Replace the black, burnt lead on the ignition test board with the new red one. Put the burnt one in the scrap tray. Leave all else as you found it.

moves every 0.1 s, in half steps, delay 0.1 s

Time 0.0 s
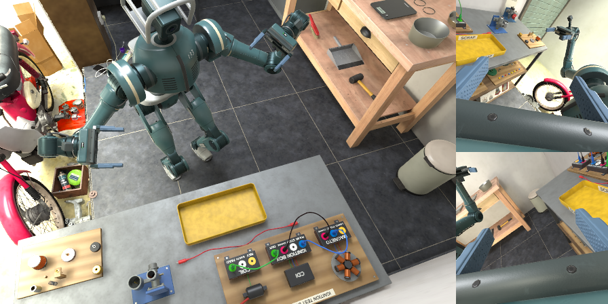C559 R410693369598518511505531405110e342745404 L528670449434521428426468559110e552729510

hold
B503501497
B512504488
B525509476
B538513464
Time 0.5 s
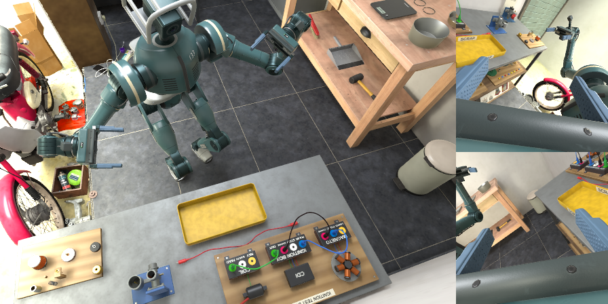C559 R409693368598518508502531405110e343745404 L530670445433521429427468560110e554729508

B548515455
B555517448
B559518443
B561519441
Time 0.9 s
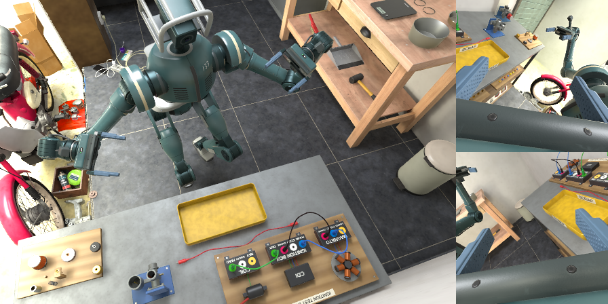C559 R410693358598518495489531406110e349745404 L540670418423521439436468570110e572729480

B560518443
B556517447
B549515453
B540513461
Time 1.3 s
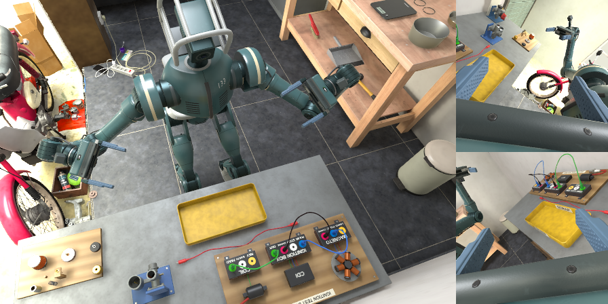C559 R410693348596518478474531409110e357745403 L548670385414521453449468580110e589729440

B529510471
B516506483
hold
hold
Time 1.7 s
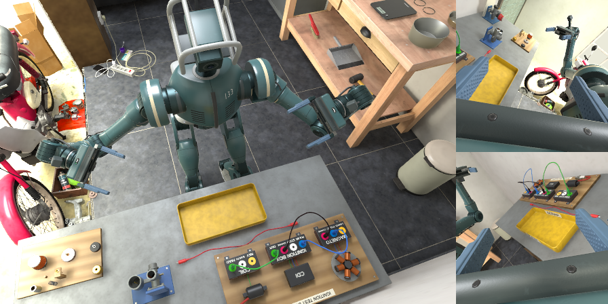C559 R409693343594518471467531411110e361745402 L549670370411521460455468583110e596729418

hold
hold
hold
hold
R506502499500502500490 L502504498500498500490
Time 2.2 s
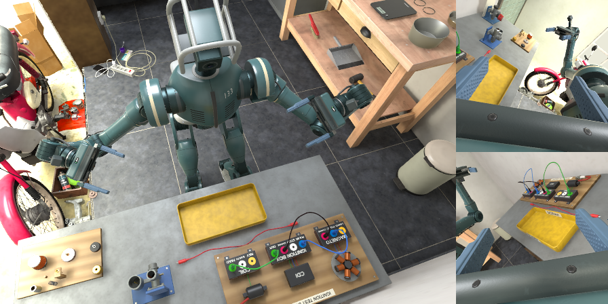C559 R409693344594518472467531411110e361745402 L549670371411521459455468583110e596729418

R517506496500502502480 L503508494500496498480
R531512493502504504500 L505516488502492496500
R543516490501508506481 L510524483503488494484
R560520486501512506500 L514534475505484494500
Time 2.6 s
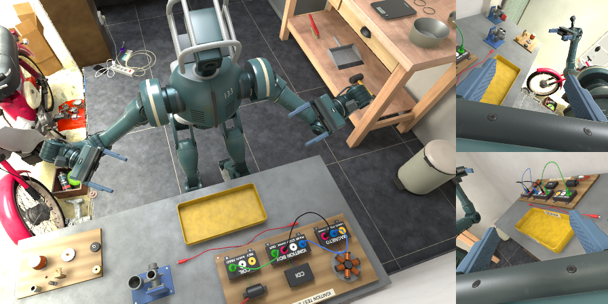C559 R412695343593520470465531412090e361745402 L550672369413522457452468581090e596730419

R574526481501514508489 L517540470505480492489
R587532478503516510500 L517546466505478490500
R592534479503516512489 L520550464505476490489
R595534477501518512500 L522552464507474491500
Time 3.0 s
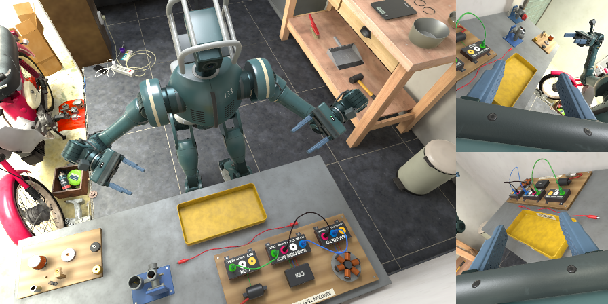C559 R428700339589526461455530416070e360744403 L553680363421529446439469573070e597733424

R593532477501518510489 L521550466507474491489
R580528480501514508500 L517544470505478490500e499512514
R568522485501512508500 L515536473505482492500
R560520486501512508493e473386469 L514532477505484494494
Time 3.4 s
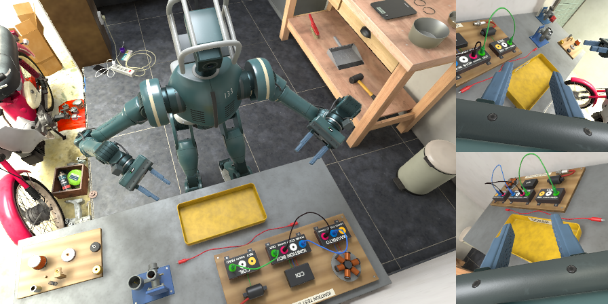C559 R447707334581533452443527422050e355733399 L557691356434536434425471559050e598736429

R549518489501510506500e483400470 L512526483503486494500
R535514491502508504500e503454468 L509520487502490496500
R527510491502506502500e522514460 L507516489502492496500
R529510491500504504500e535544453 L507516489502492496500
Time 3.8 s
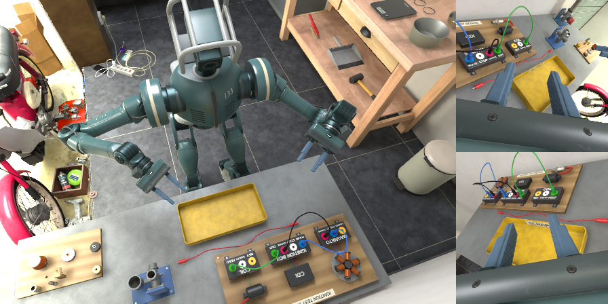C559 R457711331576538447436525427043e352715392 L560696352442540429418472551044e598737431

R531510491500506504500 L507516489502492496500
R531510491502506504500 L507516489502492498500
R541516490501508506497 L510522485502488496497
R566524484501512508500 L514536475503482492500
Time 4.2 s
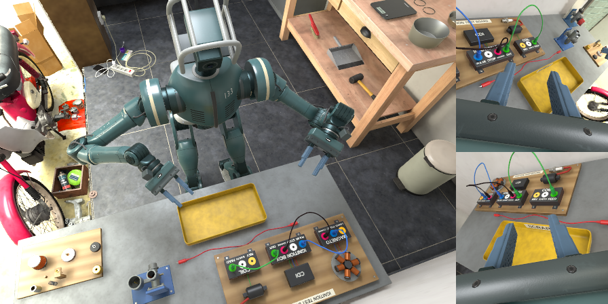C559 R464713329573540444433524430043e360725382 L561700349448543426415473545044e598738432

R589530479501516510500 L519548468505476490497
R597532477503518512500 L524552464507474491500
R594532479503518512495 L523550466507474491497
R594532481501516512500 L521550468507474491500
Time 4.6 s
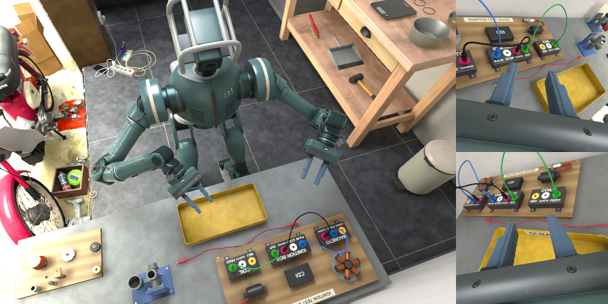C559 R480719325563546438424520438040e384736364 L565709343463549421407478530038e598739434

R594532481501516510497 L521550468505474488500
R594532479503518510500 L523550466505476488500
R592534479503518512500e611490477 L523550466505476490495
R592534479501516512500e597466475 L523550468507474491500
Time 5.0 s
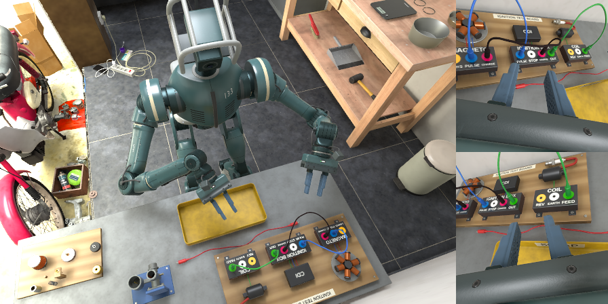C559 R501727320551552431416514448032e410738355 L570720335483554418402484511035e596741433

R592534479501516510495e589444475 L523550470507474491497
R592532479503516510500e589430479 L523548468505474488500
R589532479503516510500e590422487 L521548470505476488500
R582530480503516510500e589422497 L519544472505476490500
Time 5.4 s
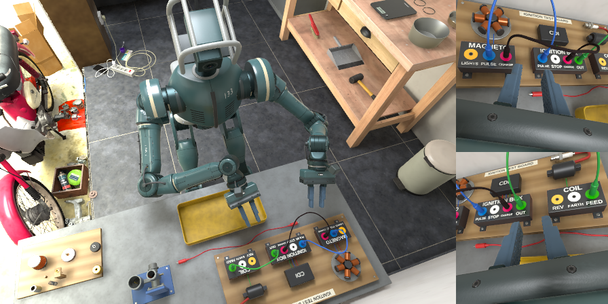C559 R521734315537557427409507460027e431728349 L575730328502559419401492491027e593744429

R572526481503514508500e582438508 L518538476505480492500
R558520486503510506500e569450513 L516532481505484494500
R541516490502508504500e549464513 L511524487502488496500
R527512493502504502500e533476509 L505514490502492496500
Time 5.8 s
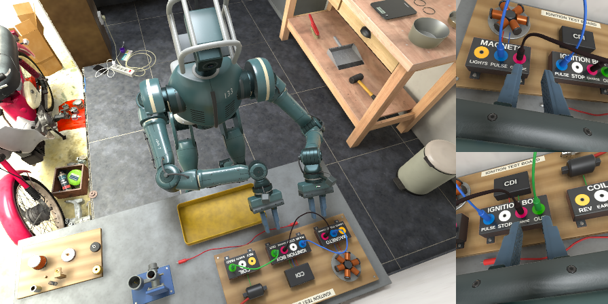C559 R537739311525561424405501470027e449714350 L579739323518561423403498476027e590746425

R517508496502502500500 L503506494
L500502498500498500500
hold
L500500500
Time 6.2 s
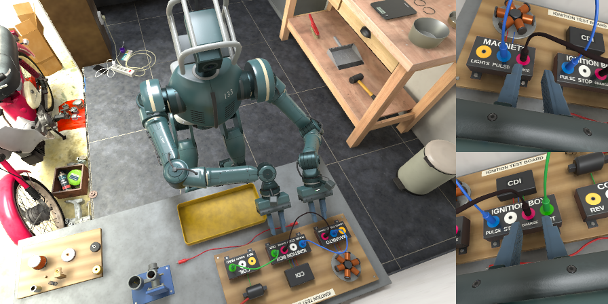C559 R541741310522561424404500472027e454711352 L579741322522561424404500472027e589747424

hold
R500500500 L500500500e506490505
Le523470510
Le535456511
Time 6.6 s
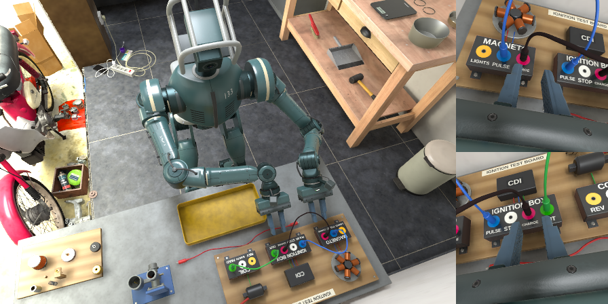C559 R541741310522561424404500472027e454711352 L579741322522561424404500472027e589746424

Le537452512
L500502500e533450511
Le529450509
Le520462506
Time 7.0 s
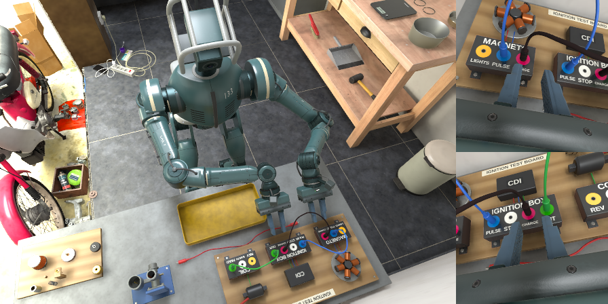C559 R541741310522561424404500472027e454711352 L579741322522561424404500472027e596736426

hold
L500500502
hold
hold
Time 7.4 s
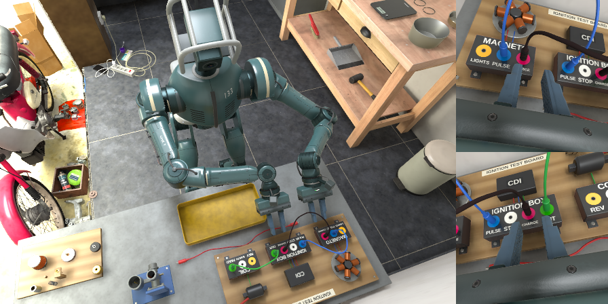C559 R541741310522561424404500472027e453710352 L579741322522561424404500472027e599732427

R500500498500500500497 L500500498
R505504492 L505504492
R510510485e510492503 L510510485500500500497
R517522473e518482506 L519520474
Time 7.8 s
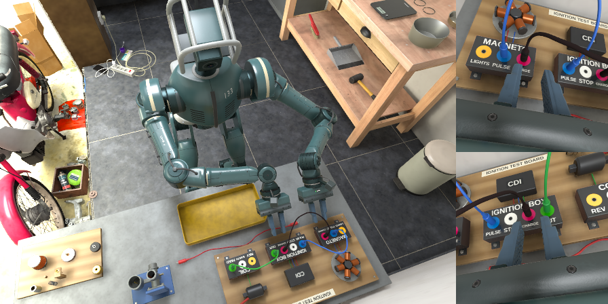C559 R541742309522561424404500472024e454711352 L580742321522561424404500472027e599732427

R522528460e527486511 L526526464
R524530456 L526530458
R520530458 L524530458
R515526465 L517524466
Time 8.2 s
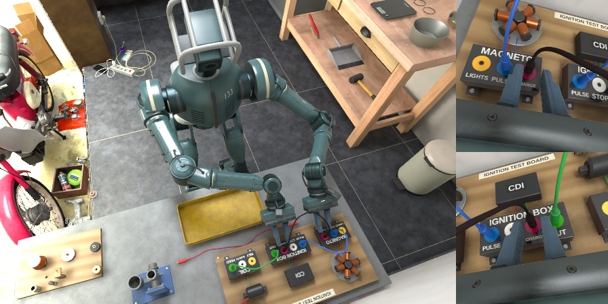C559 R546748301522562424404500472024e459709354 L585748313522562424404499472024e597734424

R510520475 L510520475
R506514484 L506512484
R503508490 L503506492
L500502496
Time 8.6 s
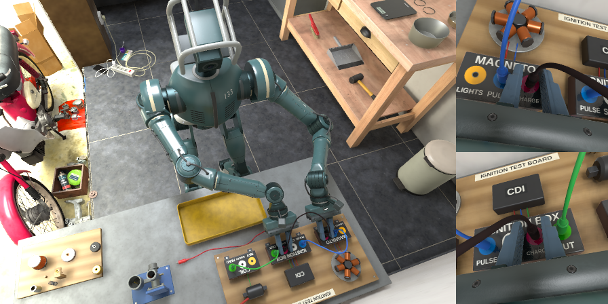C559 R548752296522562424404500472024e463711357 L587751308522561424404500472024e595735420

hold
hold
R500500500500500500476 L500500500500500500476
hold
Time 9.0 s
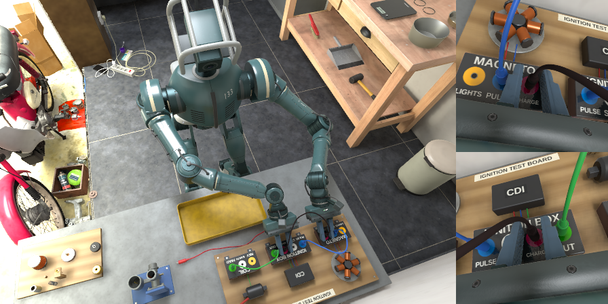C559 R548752295522561424404500472024e463711357 L587751308522561424404500472024e594735420

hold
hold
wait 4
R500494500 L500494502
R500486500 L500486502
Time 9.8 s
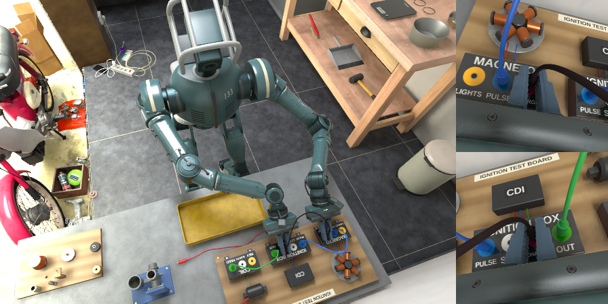C559 R548752295522561424404500472011e463711357 L587751308522561424404500472011e594735420

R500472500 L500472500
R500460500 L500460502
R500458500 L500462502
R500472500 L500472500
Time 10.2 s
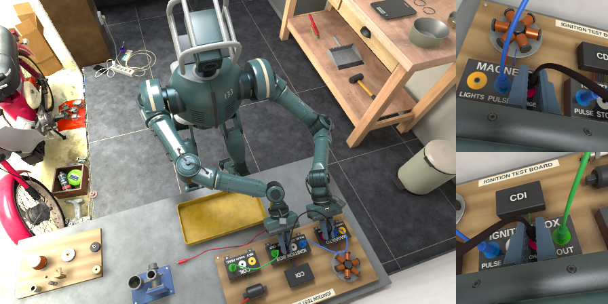C559 R548747295523561424404500472012e463709357 L587746308522561424404500472012e595733419

R500476500 L500476500
R498482500 L500480500
hold
R500498500
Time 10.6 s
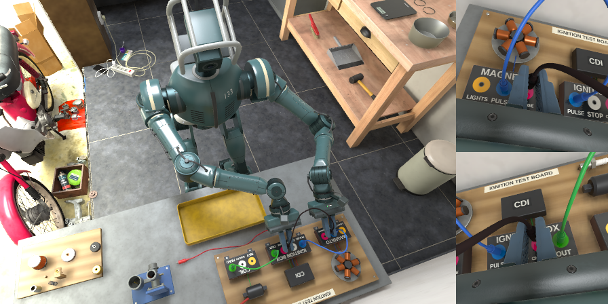C559 R548742295523561424404500472011e463706356 L587741308522561424404500472011e595731418

hold
hold
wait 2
R497500510502500502500 L497498510504500500500
R492498521506500503500 L492498521506500501500
